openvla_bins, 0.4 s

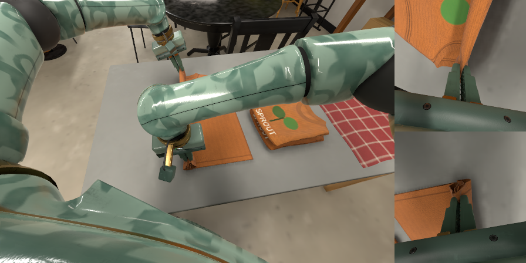R -27 69 430, 14 51 85, -98 19 5, 3. L -69 -256 620, 31 46 83, -94 28 19, 4. Base. Camera 455, 0 -54 -84

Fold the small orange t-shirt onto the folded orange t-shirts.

120 132 134 126 125 128 1 113 136 140 128 127 126 1 128 128 128
